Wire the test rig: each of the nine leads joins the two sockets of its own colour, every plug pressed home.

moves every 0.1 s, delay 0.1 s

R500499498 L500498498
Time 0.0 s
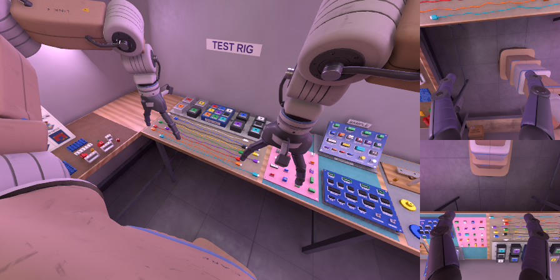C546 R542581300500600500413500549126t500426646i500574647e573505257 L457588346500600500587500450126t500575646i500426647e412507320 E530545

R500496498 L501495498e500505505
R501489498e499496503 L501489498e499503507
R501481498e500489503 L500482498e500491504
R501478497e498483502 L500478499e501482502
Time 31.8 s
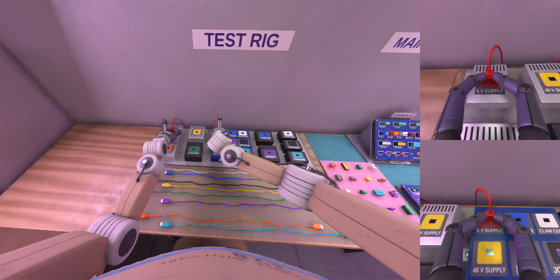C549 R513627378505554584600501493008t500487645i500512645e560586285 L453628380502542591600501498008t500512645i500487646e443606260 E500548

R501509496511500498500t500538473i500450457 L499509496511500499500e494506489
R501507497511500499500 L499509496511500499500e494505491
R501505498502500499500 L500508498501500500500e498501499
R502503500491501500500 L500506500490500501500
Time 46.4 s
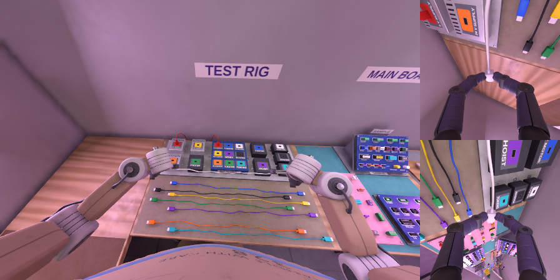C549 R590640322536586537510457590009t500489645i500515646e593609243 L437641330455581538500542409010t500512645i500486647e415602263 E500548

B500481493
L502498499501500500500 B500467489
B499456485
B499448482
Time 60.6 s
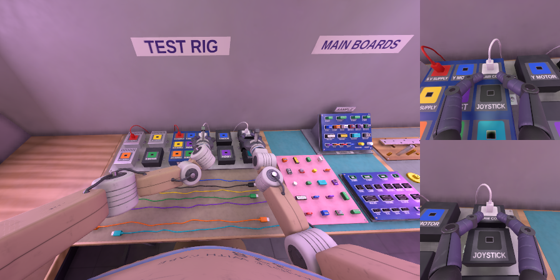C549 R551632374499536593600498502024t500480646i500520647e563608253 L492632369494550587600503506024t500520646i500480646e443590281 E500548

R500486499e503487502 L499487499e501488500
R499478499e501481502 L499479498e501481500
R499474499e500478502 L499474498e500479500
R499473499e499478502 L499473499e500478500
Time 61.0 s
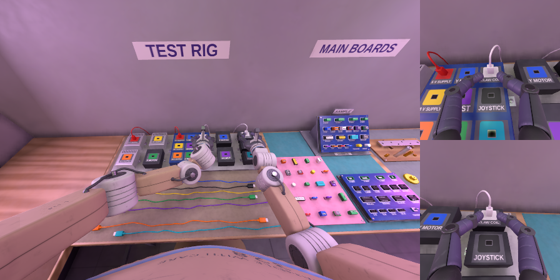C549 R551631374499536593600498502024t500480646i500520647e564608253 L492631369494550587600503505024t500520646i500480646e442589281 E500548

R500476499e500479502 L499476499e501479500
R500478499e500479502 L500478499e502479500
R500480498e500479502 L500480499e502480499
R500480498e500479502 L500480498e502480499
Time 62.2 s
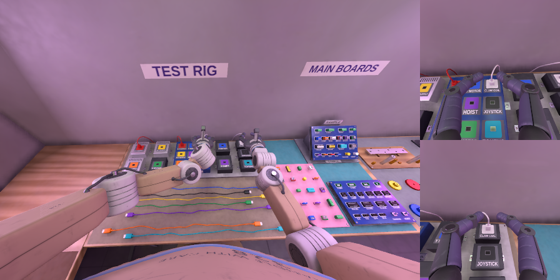C549 R551632375499536593600498502024t500480646i500520647e564608253 L492632370494550586600503505024t500520646i500480646e443589281 E500548

R502497490497498496500 L483494494496503507500
R504497483494496492500 L472491491494506512500
R507497478492494490500 L462489489491507517500
R508497475491493489500 L456487487489508520500
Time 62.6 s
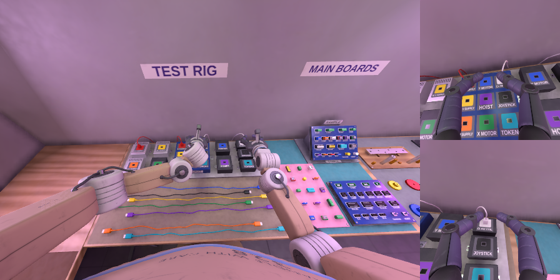C549 R553632370498543590599490507024t500480646i500520647e566609251 L483630366492555583599517498024t500520646i500480646e434590282 E500548

R508497474490493488500 L455486486489509521500
R509497473490493487500 L453486486489509521500
R508497474490493487500 L453487486488509521500
R508497473490493487500 L452487486488509522500
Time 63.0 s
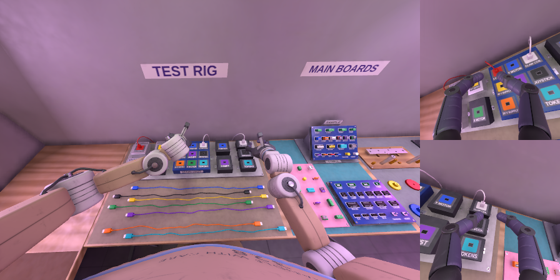C549 R557632357498557582593471522024t500480646i500520647e575611244 L460624360483566573585547478024t500520646i500480646e415590279 E500548

R508497474490493488500 L454488486488509522500
R508501477489492488500 L457491485488509520500
R507506481487491487500 L461496485488509518500
R506511487485490487500 L466503484489509515500
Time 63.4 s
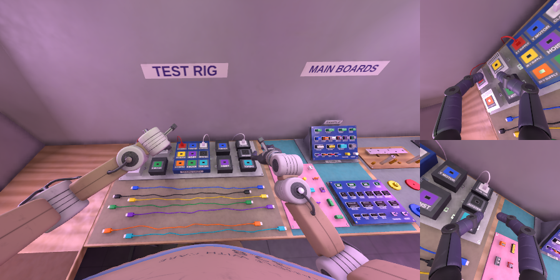C549 R561633347501570571583459539024t500480646i500520647e583610245 L441621354472571564563564456024t500520646i500480646e407593272 E500548

R504515492483489487500 L471509483489508512500
R502519494481488487500 L472513482489508511500
R502520494481488487500 L474514482489508510500
R501520493482487487500 L476516482488508510500
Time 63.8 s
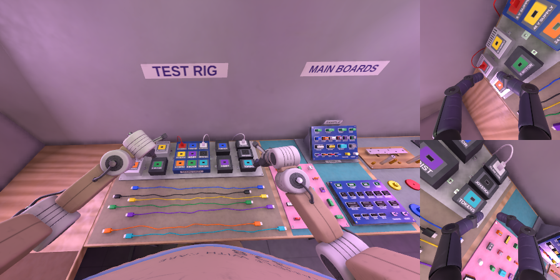C549 R562642343506586551565458563024t500480646i500520647e583608252 L429627346468577556546564438024t500520646i500480646e404597264 E500548

R501518491483487488500 L479518481486508509500
R501516486483486489500 L482522479483508508500
R501515482483485489500 L484527477480508508500
R501513480485484490500 L486528477480508507500
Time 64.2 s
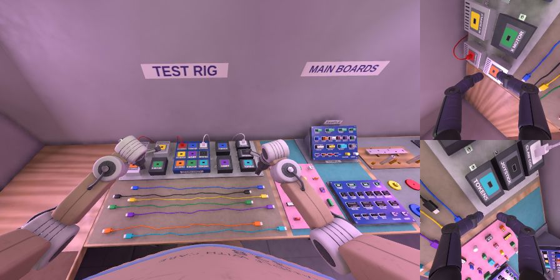C549 R563650338513594532545465582024t500480646i500520647e581607257 L421636338465583542531553421024t500520646i500480646e406601258 E500548

R500512478485484490500 L486529477479508507500
R500513478484484490500 L487530477478508507500
R500513478484484490500 L487531476478508507500
R500512479485484490500 L488529477479508506500
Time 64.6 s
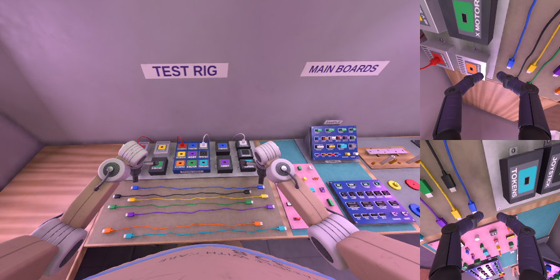C549 R563657328524596512515484598024t500480646i500520647e580606260 L414651326459590516514523404024t500520646i500480646e411604255 E500548

R500511480486486491500 L488527479480507506500
R500508485490490494500 L492519485486505504500
R500505490494493496500 L495511490491504503500
R501502494497497498500 L498505494
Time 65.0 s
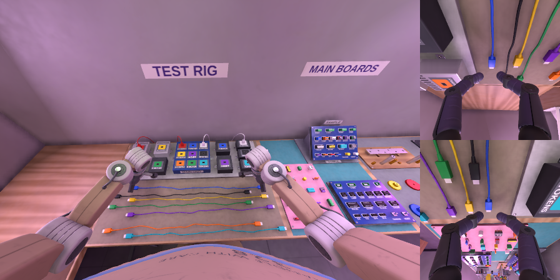C549 R563661321533594502497499600024t500480646i500520647e578606261 L410661319453588499505501400024t500520646i500480646e413604256 E500548

R501499498499499499500 L500500497499500500500
hold
R500499499 L500498500500500500500
hold
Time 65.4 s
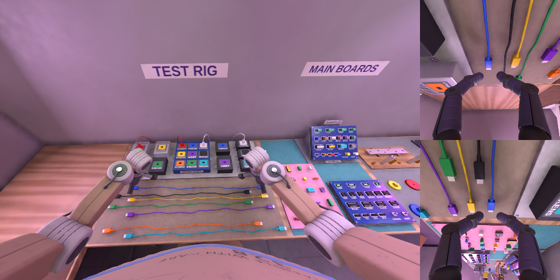C549 R563661321534594502496500600024t500480646i500520647e578606261 L410661319453588498504500400024t500520646i500480646e413604257 E500548

hold
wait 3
R501499499 L502499499
hold
L501498499
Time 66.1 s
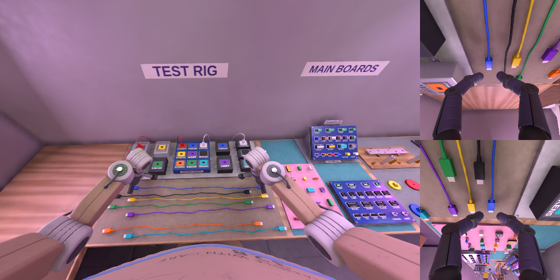C549 R563661321534594502496500600024t500480646i500520647e578606261 L410662319453588498504500400024t500520646i500480646e413604257 E500548

hold
hold
R501502499 L500502499
R501506499 L500505499500501500500
R500510500500501500500 L501509500500502500500
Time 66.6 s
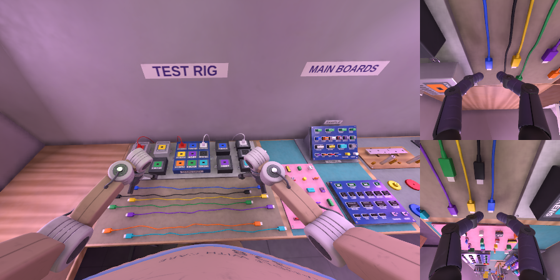C549 R564662321534594502496500600024t500480646i500520647e578606261 L410662319453588498504500400024t500520646i500480646e413604257 E500548

R500512500 L501512500500502500500
R500511500500501500500 L501512500
R500510500 L500510499500501500500
R500507499 L500506499
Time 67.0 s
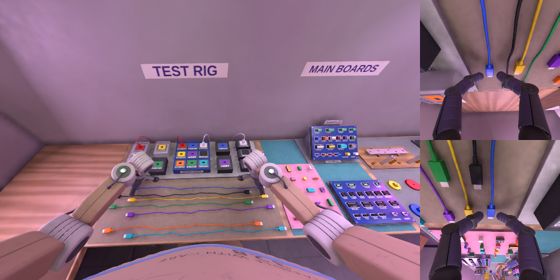C549 R564667321534594501498500600024t500480646i500520647e577605262 L410667319453588499502500400024t500520646i500480646e413604258 E500548

R500503499500500501500t500505500i500494500 L501503499t500495500i500505500
R501501499
R501500499t500505500 L501500499500500501500t500495500
Rt500505500i500493499 L501500500501500500500t500494500i500505500
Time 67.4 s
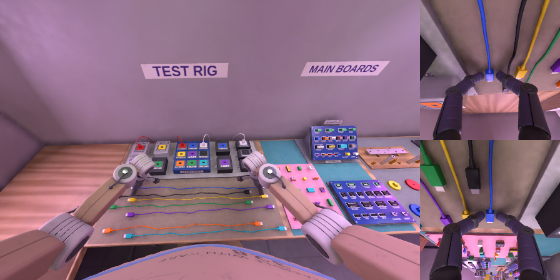C549 R563669322534594501498500600017t500484646i500518647e577605262 L410669319453588499501499400018t500518647i500484647e413604258 E500548

Rt500505500i500493499 Lt500494499i500505500
Rt500505500 L500500500t500493499i500505500
Rt500508496i500486494 L500500500500500500500t500497499i500501500
R501500498t500524487i500464479 Lt500481492i500523489
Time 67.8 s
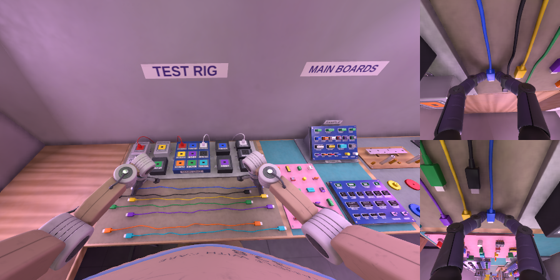C549 R563669322534594501498500600013t500487647i500516648e577605262 L410669319453588499501500400014t500517647i500487647e413604259 E500548

R501499498t500536474i500449459 L500499500t500467481i500542470
R500496499t500538471i500447454 L500497500t500458470i500551453
R500494499t500534477i500451462 L500494499t500462474i500549457
R501490499t500528483i500456470 L500490498t500467479i500545465
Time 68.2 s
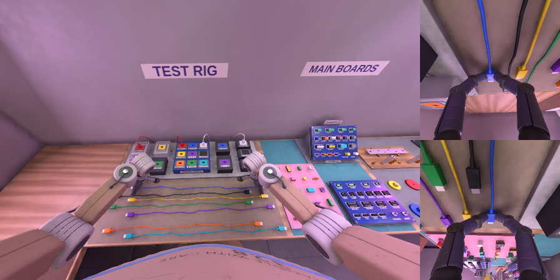C549 R563669321534594501498500600008t500490645i500515646e577605262 L410669319453588499502499400009t500513646i500488646e413604258 E500548

R501488498t500522488i500462478 L500487498t500473485i500540473
R500490498t500517492i500470485 L500489499t500478490i500533481
R500493499 L501492499t500481491i500529484
R501496500
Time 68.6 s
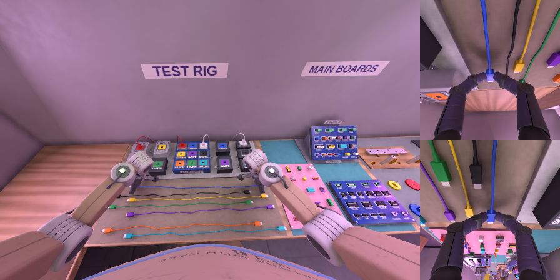C549 R563665321534594501498500600009t500489645i500515646e578605261 L410665319453588499501500400010t500514646i500488646e413604257 E500548

hold
hold
hold
hold
R500491502503501500500 L500491502504500500500
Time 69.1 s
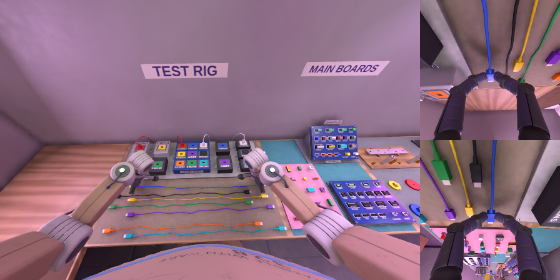C549 R564664321534594501498500600009t500489645i500515646e578605261 L410664319453588499501500400010t500514646i500488646e413604257 E500548

R500482507507502500500 L500482505507500500500
R500470513513505501500 L500470509512500500500
R500460518517507502500 L499460513517500500500e487498494
R499456524520506502500t500521489i500467482 L500456518520500500500t500478489i500532481e486496498
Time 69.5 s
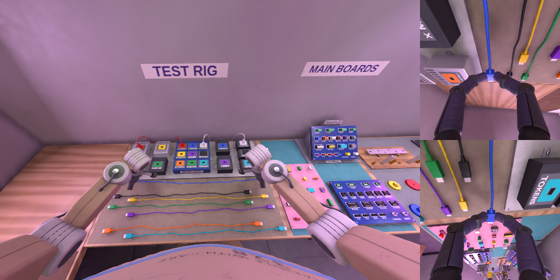C549 R563652327533593515505482598009t500489645i500515646e582605262 L410652324453587515501518402010t500514646i500488646e409604254 E500548

R499459528521506502500t500524486i500462477 L500458523521499500500t500474486i500537476
R498464535522505503500 L501463533522496498500
R496470541523503503500t500518491i500470484 L503470540522495496500t500478489i500532481
R495475546523503503500t500520490i500467482 L504475545522494494500t500480490i500529483
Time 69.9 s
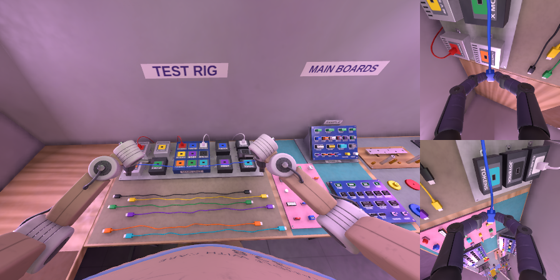C549 R562637343531585542513452587009t500489645i500515646e589599269 L410637339454579540507548412009t500514646i500488646e402599259 E500548

R494478547523502503500t500524487i500462477 L504477547522494493500t500476488i500535478
R494479548523501503500t500528483i500457471 L504478549523494493500t500472485i500540473
R494480548523501504500t500531480i500453466 L504479548523494493500t500468481i500544467
R494481547523501504500t500534476i500450460 L504479547522493493500t500465478i500547462
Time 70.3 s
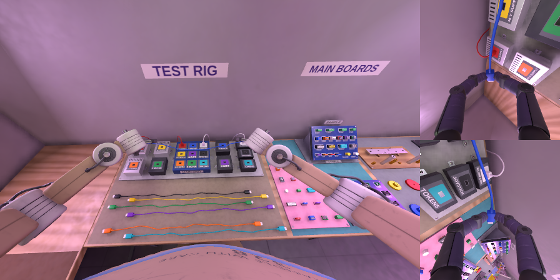C549 R558628365529567568518426565009t500489645i500515646e592589280 L412628361456567560520573434009t500514646i500488646e397588271 E500548

R495481547523501503500t500537473i500447454 L504479547522493493500t500462474i500550455
R495480548524501503500 L504479548523494493500t500461472i500551452
R493480545523502504500 L506480546522494493500t500461473
R490482536520502508500 L512481537520494491500
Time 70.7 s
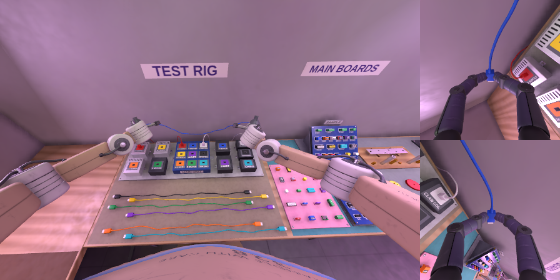C549 R556619387529542586524410536008t500490645i500515646e585581289 L414619382455549574535587464009t500513645i500488646e403579283 E500548

R486486523516503513500 L520485525518495488500
R481492509512504519500e475501502 L529491511515496485500
R476496498509504524500 L537495501512497482500
R474498492507504526500t500534476i500448457 L540498496511497481500
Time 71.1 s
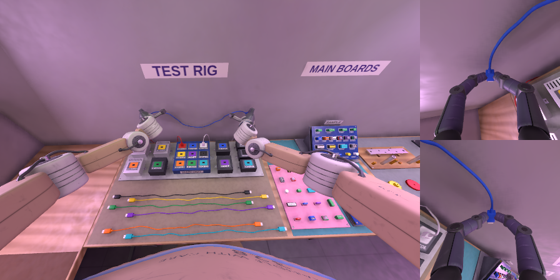C549 R547615393524533591550415518008t500490645i500515646e575581289 L425615389459542581555582486009t500513645i500488646e412580286 E500548

R474499491506504527500t500530481i500453466 L541498495511497480500t500466478i500548460e521507501
R475499491506504526500t500531480i500451463 L540499494510497481500t500468481i500546464e521506501
R475499491506504526500t500528483i500455469 L540499494509498480500t500473485i500541471e523508499
R477500488505504526500t500532479i500451462 L540500491508498479500t500478490i500534479e522510497
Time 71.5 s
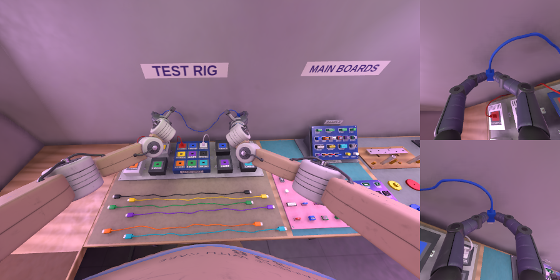C549 R536615390516533593580441507008t500490645i500515646e569586286 L443615388468540586578563500009t500513645i500488646e421583286 E500548

R477502484505503526500t500528482i500455468 L542501487506498477500t500479490i500533480e521511495
R479504481504502525500t500532479i500451462 L543503483504499475500t500475487i500538475e518513491
R481505479502501524500i500452463 L542504481503499474500t500479490i500531481e516515489
R483506479502500522500t500526484i500457471 L541505480502500475500t500476488i500535478e516516487
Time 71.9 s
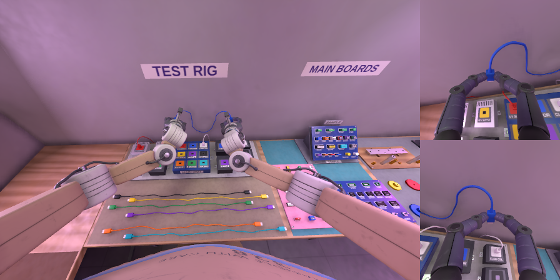C549 R526618383506534594597476502008t500490645i500515646e566592280 L462617382481544588595530506010t500514646i500488646e428589283 E500548

R484505480502500520500t500521489i500464479 L539505482501500477500t500478489i500532480e516514487
R487502485501501515500t500517492i500469484 L529503487500500483500t500480491i500530483
R491502491501501509500 L519502492500500490500
R495501495501500504500 L510500495501501495500
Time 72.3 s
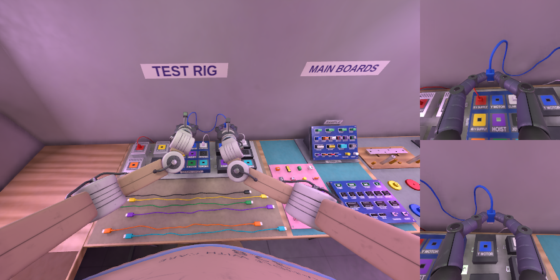C549 R520620377499533595600499501009t500489645i500515646e565596275 L475619377493546588600503506010t500514646i500488646e433593279 E500548

R499499498
L500498499500500500500
R500498499500500500500
hold
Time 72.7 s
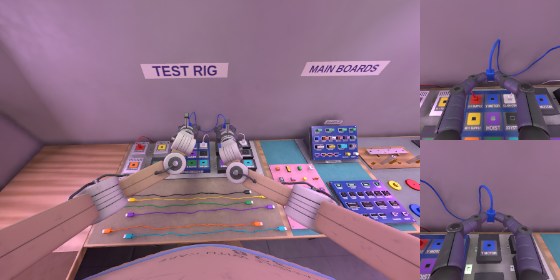C549 R519620377499532595600500501009t500488645i500515646e565596275 L476619376494546589600502506010t500514646i500488646e433594278 E500548

L500499498
R501501498 L500502498
R501508498e501508502 L500508498e500508501
R500515499e501517502 L500514499e500517502
R500520499e500521501 L499520499e501522501
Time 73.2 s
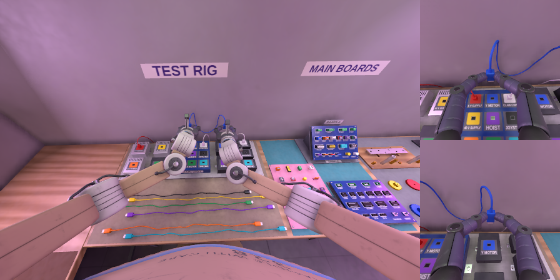C549 R519621376499533595600500501009t500488645i500515646e565598275 L476620376494546589600502506010t500514646i500488646e433595278 E500548

R500525499e498521500 L500525499e503522499
R500522499e498520500 L500522498e502521500
R500519498e499520500 L500519498e501520500
R500519498e500520501 L500519499e501520501
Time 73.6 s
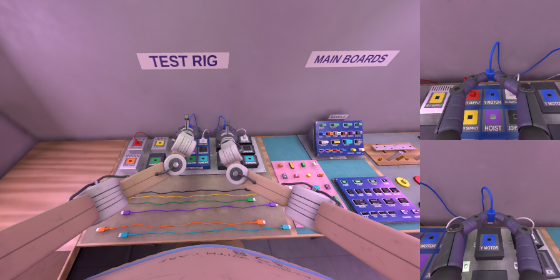C549 R519622376499532595600500501009t500488645i500515646e565598275 L476621376494546589600502506010t500514646i500488646e433595278 E500548

R501519499e500520501 L500519499e502520501
R501518499e499520501 L500518499e501520501
R500519499e499521501 L500519498e501520501
R500518499e500520501 L500518498e501520501
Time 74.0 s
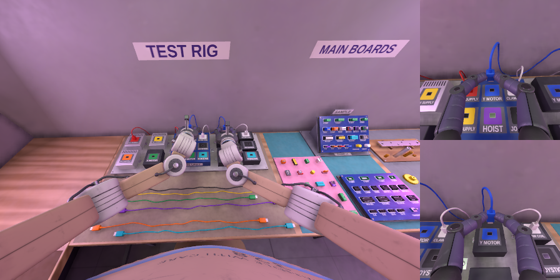C549 R519622376499532595600500501009t500488645i500515646e565597274 L476621376494546589600502506010t500514646i500488646e433594277 E500548

R500514499e501519502 L500514499e501519502
R500508499e502516503 L500508499e500515503
R500501499e501507502 L500501499
hold
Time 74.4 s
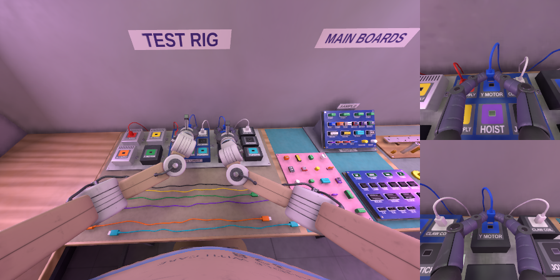C549 R519620375499533595600500501009t500488645i500515646e566596275 L476619375494546589600502505010t500514646i500488646e433594278 E500548

hold
hold
hold
R501502499 L500504499500501499500
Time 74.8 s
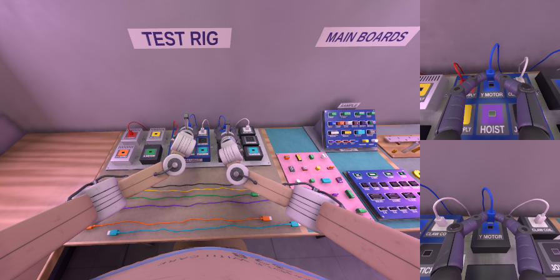C549 R519620375499532595600500501009t500488645i500515646e566596275 L476619375494546589600502506010t500514646i500488646e433594278 E500548

R501505500499501500500 L500508499500502499500
R501507500 L499509498
R500507499 L499508499
R501508498 L500508499
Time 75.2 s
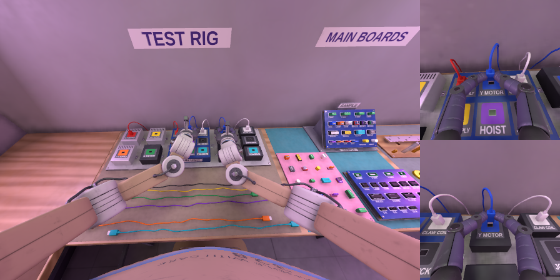C549 R520623376500533594600500500009t500488645i500515646e564597274 L476623375496546589600501504010t500514646i500488646e433595276 E500548

R501507499 L501507499
R500507499 L501506498
R500506498 L500506498
R500505498t500520490i500467482 L500506499t500476488i500535477
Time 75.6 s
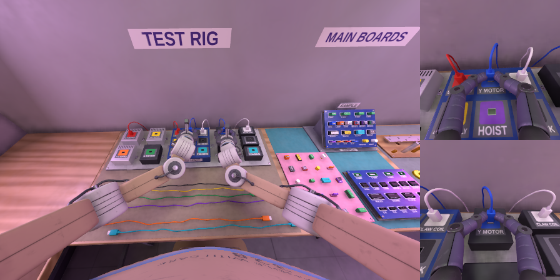C549 R520626376500533595600500500009t500488645i500515646e563597274 L476626376496545589600501504010t500514646i500488646e434596276 E500548

Rt500524486i500462476 Lt500472485i500540472
Rt500528483i500457471 Lt500468481i500544466
Rt500531480i500453466 Lt500465478i500547461
R501503500498500500500t500535475i500448457 L499503500497500500500t500460472i500551452
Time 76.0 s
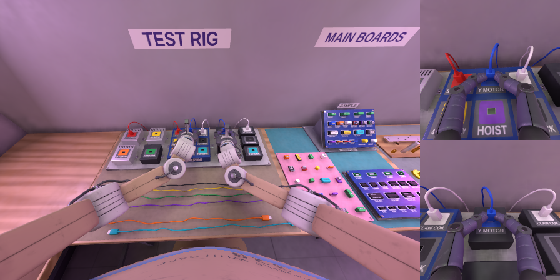C549 R519626376500533595600500500009t500489645i500515646e563597274 L476626376496545589600501504009t500514646i500489645e434596276 E500548

R501504502491500500500t500537474i500447454 L499503502490500500500t500461473
R501504503485500499500t500536474 L499504503485500500500
R501505501493500499500 L499505500494500500500i500551453
R501508498505500500500 L499507497506500501500
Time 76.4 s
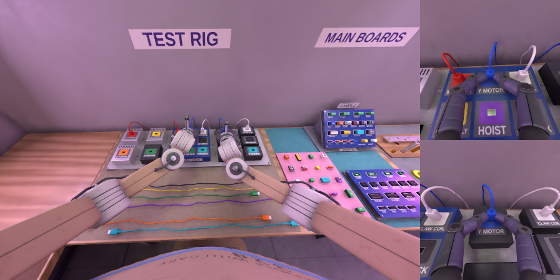C549 R519626377500543590600500500008t500490644i500515646e563596276 L476627377497555583600500504008t500513645i500489645e435595277 E500548

R501509495512500500500 L499509495511500501500e495504496
R501509496511500500500 L499509496510500501500
R501507499501500500500 L499507499502500501500
R501504501491500499500 L499503501492500500500
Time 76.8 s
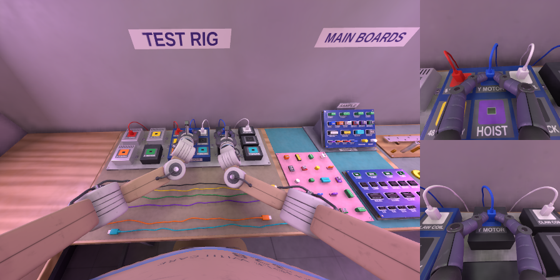C549 R519628377500531595600501500008t500490644i500515646e562597274 L476628376497545589600501503009t500513646i500489645e434596276 E500548

R501502501488500499500e506495508 L499502502487500500500
R501502501489500499500 L499502501488500500500
R501503500497499499500 L499503500497500501500
R501504498505500500500 L499504498505500501500
